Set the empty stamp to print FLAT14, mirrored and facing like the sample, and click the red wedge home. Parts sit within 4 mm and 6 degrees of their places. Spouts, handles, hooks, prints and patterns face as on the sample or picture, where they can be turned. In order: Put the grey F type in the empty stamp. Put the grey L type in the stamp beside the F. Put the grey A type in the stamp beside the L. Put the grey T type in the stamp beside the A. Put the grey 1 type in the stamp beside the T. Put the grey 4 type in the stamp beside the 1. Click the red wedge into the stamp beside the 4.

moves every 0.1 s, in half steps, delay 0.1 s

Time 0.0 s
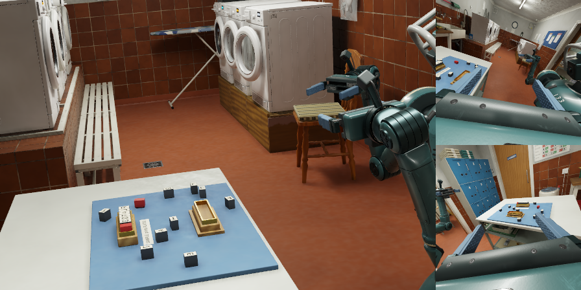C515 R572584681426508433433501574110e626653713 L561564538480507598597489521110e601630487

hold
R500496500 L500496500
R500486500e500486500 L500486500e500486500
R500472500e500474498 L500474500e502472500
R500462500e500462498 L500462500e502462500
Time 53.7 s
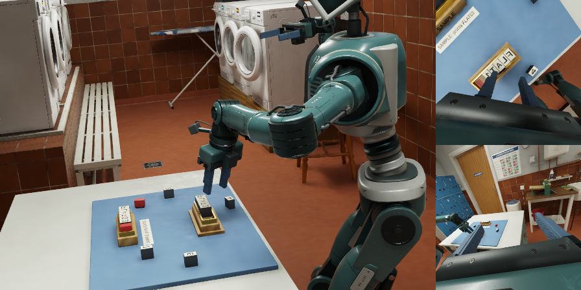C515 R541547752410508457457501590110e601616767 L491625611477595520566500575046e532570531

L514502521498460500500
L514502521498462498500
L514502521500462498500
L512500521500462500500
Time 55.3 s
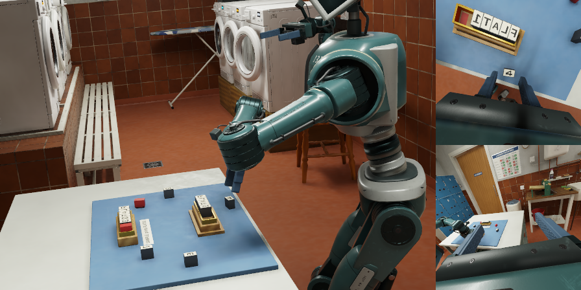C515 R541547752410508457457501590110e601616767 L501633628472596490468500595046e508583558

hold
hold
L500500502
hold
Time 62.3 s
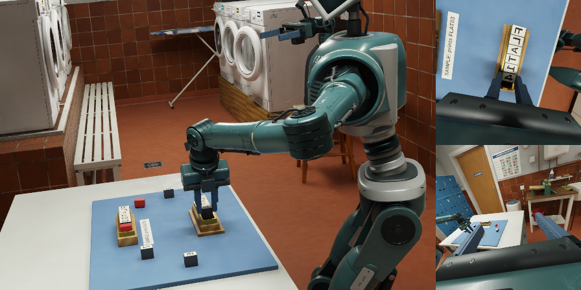C515 R541547752410508457457501590110e601616767 L484634595495596528598500518027e540570527

L500504502
hold
L500502500
hold
L500502500500500500510
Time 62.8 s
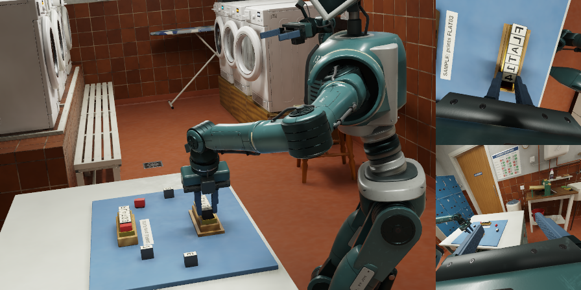C515 R541547752410508457457501590110e601616767 L484635595495596528598500518027e539569527

L500500500500500500504
L500498502500500500508
hold
hold
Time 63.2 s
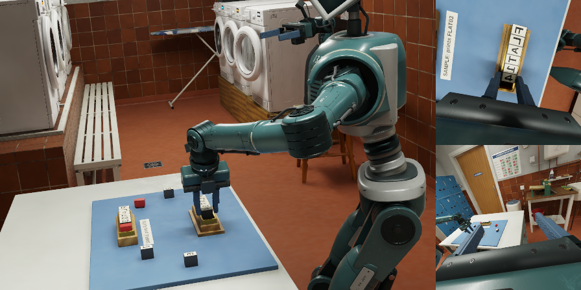C515 R541547752410508457457501590110e601616767 L484634596495596528598500518035e539570527

hold
L500498498500500500511
L500490498
L498478502
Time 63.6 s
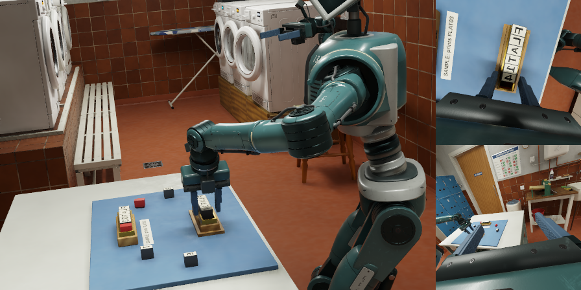C515 R541547752410508457457501590110e601616767 L484634595495596528598500518046e539569527

L487466512
L475458523500502500500
L453466541498504500500
L433478557496506499500
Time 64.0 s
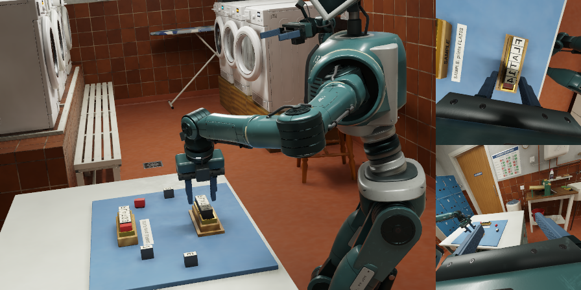C515 R541547752410508457457501590110e601616767 L480626599495596528598500518046e537569528

L422490568496506499500
L418494571498508500500
L420498569498508502500e422506578
L420500569496506501500e427498585
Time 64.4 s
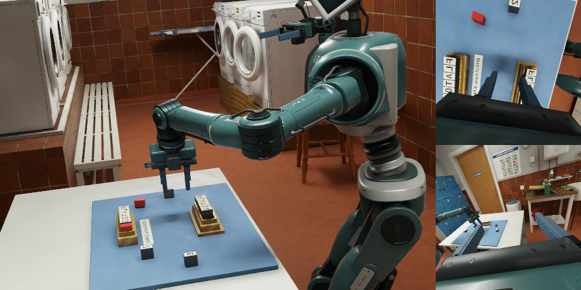C515 R541547752410508457457501590110e601616767 L463624614497596526599499512046e518573542

L418502571496506501500
L420506569498508502500
L423516566498508502500
L430526559498506502500
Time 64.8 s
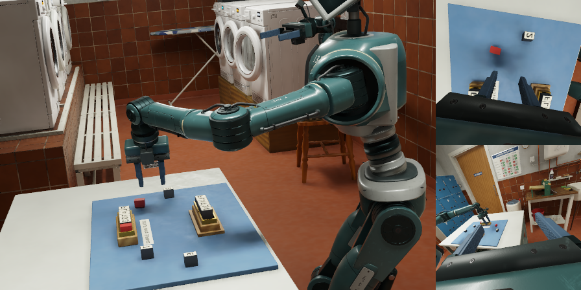C515 R541547752410508457457501590110e601616767 L446625629499597524600499507046e503573562

L448538542498504502500
L466546526
L483542511
L493528503500500502500
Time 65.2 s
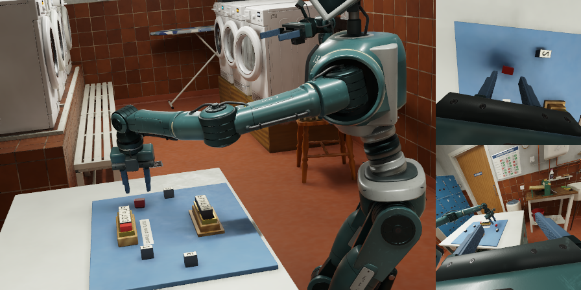C515 R541547752410508457457501590110e601616767 L436633637500597522600499504046e497576580

L498514500
hold
hold
hold
hold
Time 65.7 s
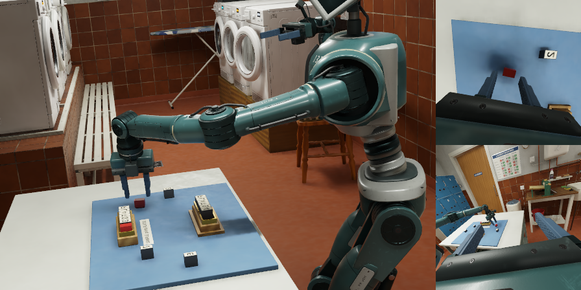C515 R541547752410508457457501590110e601616767 L436636637499598522600500504046e497577581

L502510502500502500495
L501520504
L501524504
L501520504
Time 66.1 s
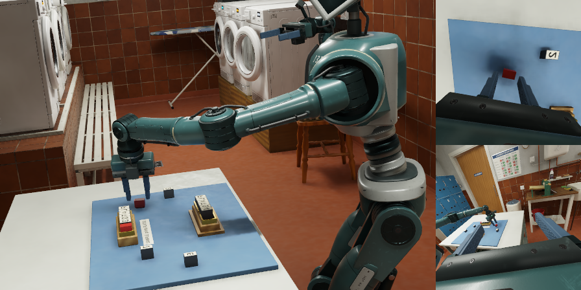C515 R541547752410508457457501590110e601616767 L436639638499597522600500503041e497578581

L501512504
L500504502
hold
hold
L500500500
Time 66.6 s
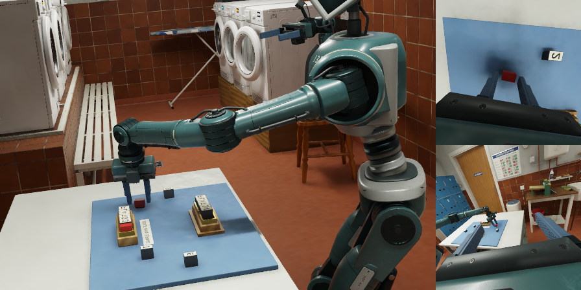C515 R541547752410508457457501590110e601616767 L436641639499598522600500503041e497580582

hold
hold
L500500500500500500460
hold
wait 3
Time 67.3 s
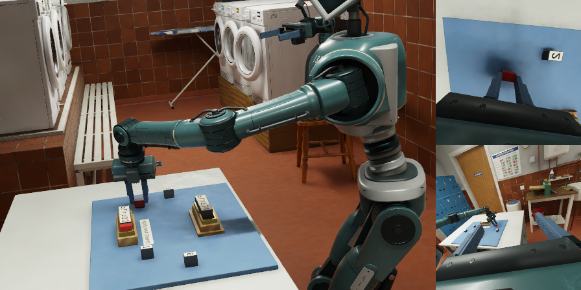C515 R541547752410508457457501590110e601616767 L436641638499598522600500503027e497580582

hold
L500494500
L500482500
L503460496
L508436493
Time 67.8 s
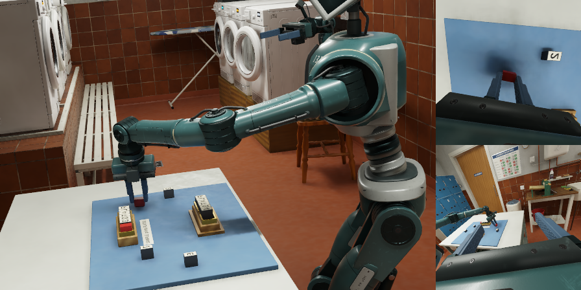C515 R541547752410508457457501590110e601616767 L436639639499597522600500503027e497579582

L518426481500498500500
L534430466500496500500
L551448449500494498500
L567466434500492498500
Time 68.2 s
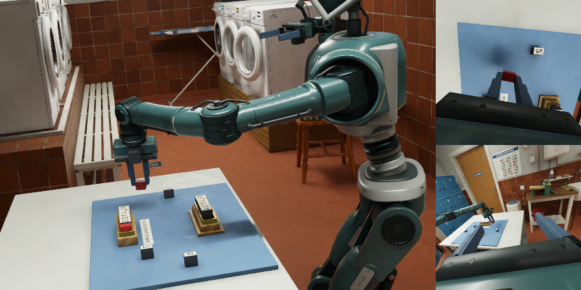C515 R541547752410508457457501590110e601616767 L440625634498598522600501505027e499573573

L575482426500492498500
L580494423500494498500
L582500421500494498500
L580502423498492498500
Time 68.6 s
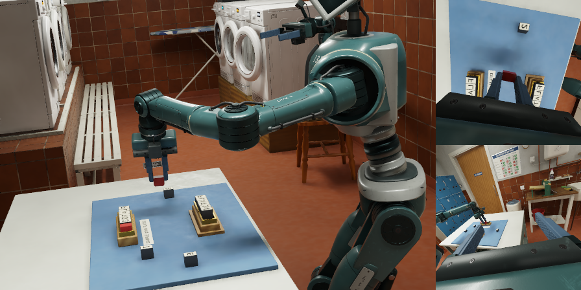C515 R541547752410508457457501590110e601616767 L456620619497597522599501510027e509571552

L580502423498492498500
L580504421500492498500
L575508424500492498500
L567512434
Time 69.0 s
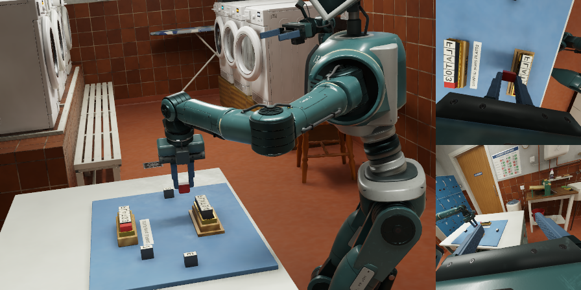C515 R541547752410508457457501590110e601616767 L473620602496597522599500516027e526570535

L553518450500498500500
L533524468500498500500
L516524483
L506518493
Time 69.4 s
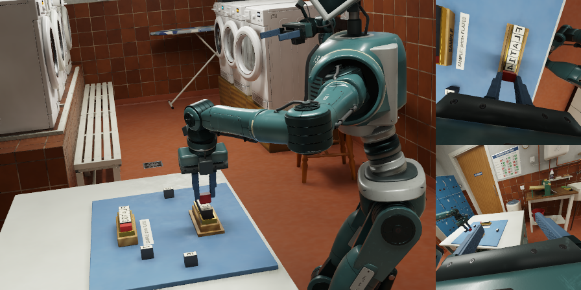C515 R541547752410508457457501590110e601616767 L485623591495597522598501519027e541567526

L500510498
L500506500
hold
L500502500
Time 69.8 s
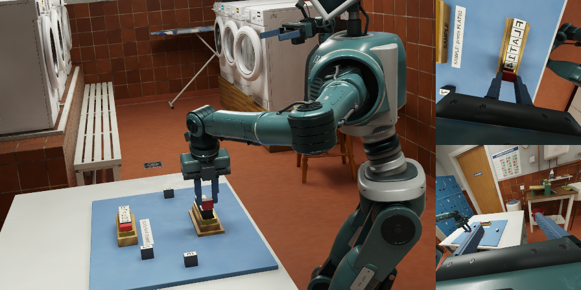C515 R541547752410508457457501590110e601616767 L485626590496597522598500519027e542567526

L500502500
hold
hold
hold
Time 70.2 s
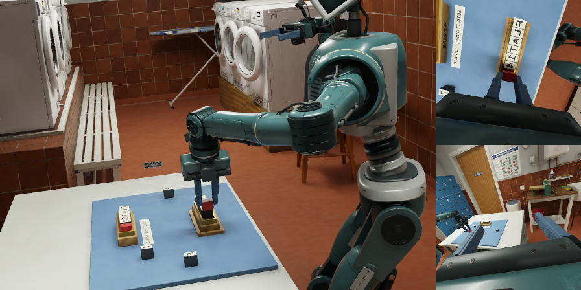C515 R541547752410508457457501590110e601616767 L485627590496598522598500519027e542568526

L500502502
L499504504
L500510502
L500514500
L500516500
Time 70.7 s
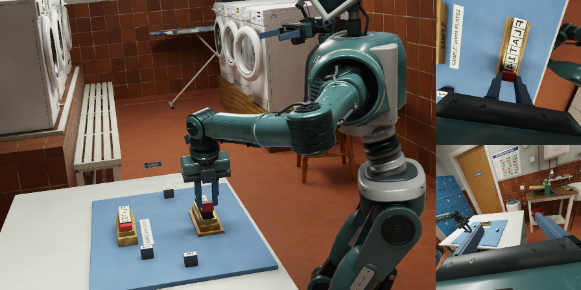C515 R541547752410508457457501590110e601616767 L485628590496598522598500519027e541568526

L500516500
L500516500
L500514500
L500514500
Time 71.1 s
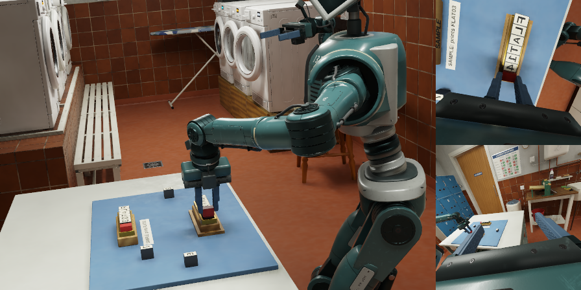C515 R541547752410508457457501590110e601616767 L485632590496598522598500519027e541568526

L500514500
L500514500
L500512500
L500506500
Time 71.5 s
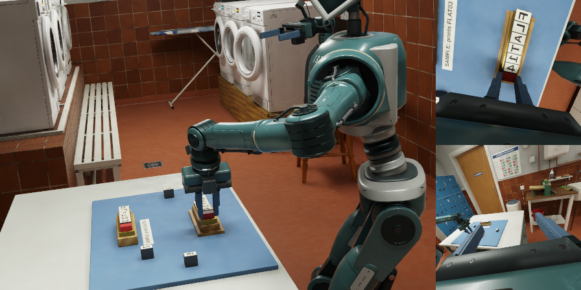C515 R541547752410508457457501590110e601616767 L485635590496598522598500519027e541569526

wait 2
L500510500
L500516500
L500522500
L500526500
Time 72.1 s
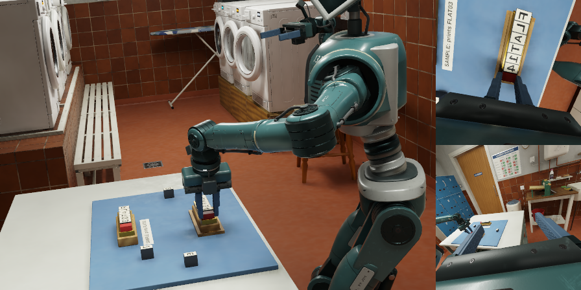C515 R541547752410508457457501590110e601616767 L485635590495597522598501519027e541569526

L500528500
L500532500
hold
hold
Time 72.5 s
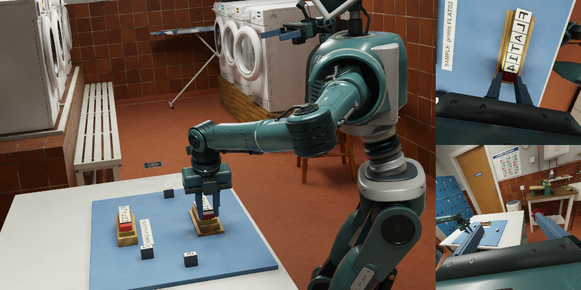C515 R541547752410508457457501590110e601616766 L485635590495597522598501519027e541569526

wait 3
L500524500
L500516500
L500506502
L500496502
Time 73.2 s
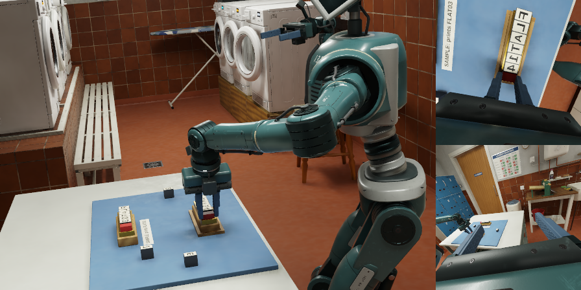C515 R541547752410508457457501590110e601616767 L485635590495597522598500519027e541569526

L500492502
L500490502
hold
L500496500
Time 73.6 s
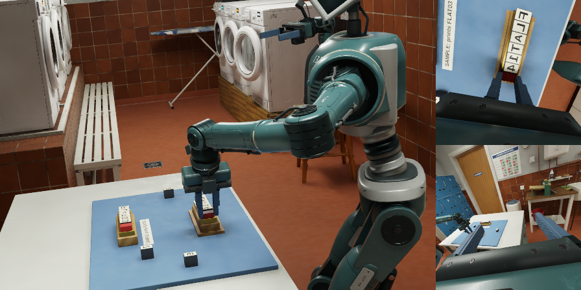C515 R541547752410508457457501590110e601616767 L485634590496598521598500519027e540569526

hold
hold
hold
L500500500
L500504500502500500510
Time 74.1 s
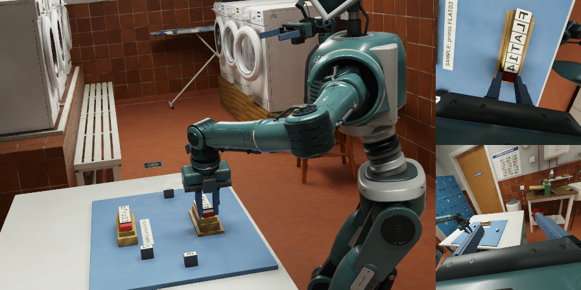C515 R541547752410508457457501590110e601616767 L485634590496598521598500519027e541569526

L500504500502500500504
hold
hold
L500502500500500500504
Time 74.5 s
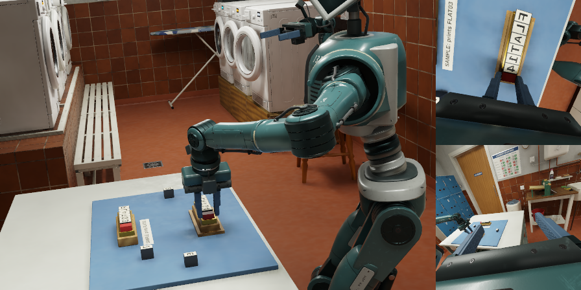C515 R541547752410508457457501590110e601616767 L485634590495598522598500519031e541569526

hold
L500498500500500500525
L502488500
L502476500
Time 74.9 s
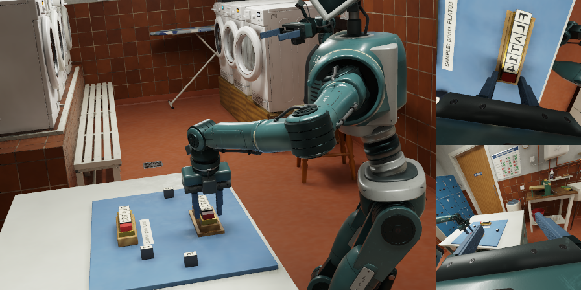C515 R541547752410508457457501590110e601616767 L485634590496598522598500519048e541569526

L504454501502500500500
L508434500504500501500
L518418502508500502500
L530410502512502501500
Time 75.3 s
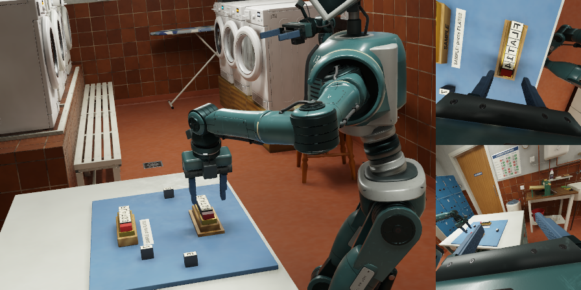C515 R541547752410508457457501590110e601616767 L487622590495597524598501519060e543567525

L538424504514502501500
L540444504512500502500
L532466503
L520480502504500501500
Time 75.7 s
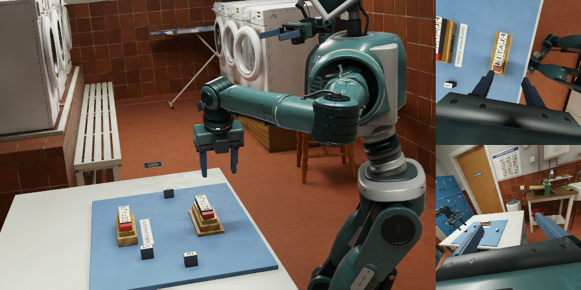C515 R541547752410508457457501590110e601616767 L495607591493594532598501519060e553563522

L510494502502500498500
hold
hold
hold
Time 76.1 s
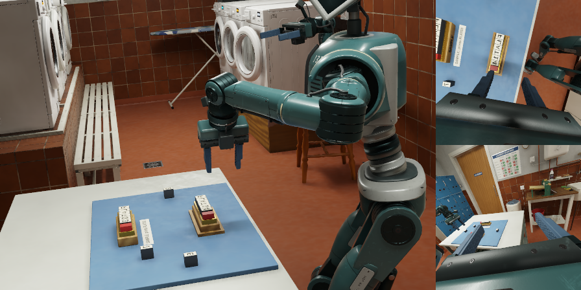C515 R541547752410508457457501590110e601616767 L497606591493594533598500519060e554562521

hold
hold
hold
hold
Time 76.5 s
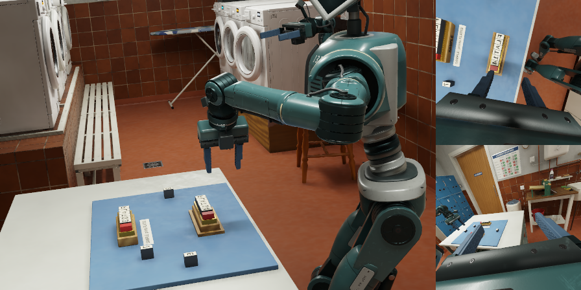C515 R541547752410508457457501590110e601616767 L497606591494594533598500519060e554562521

hold
hold
hold
hold
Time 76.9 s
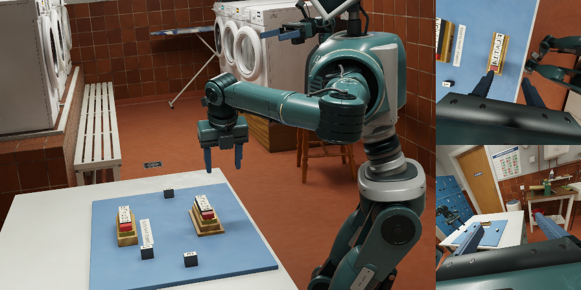C515 R541547752410508457457501590110e601616767 L497606591494594533598500519060e554562521

done
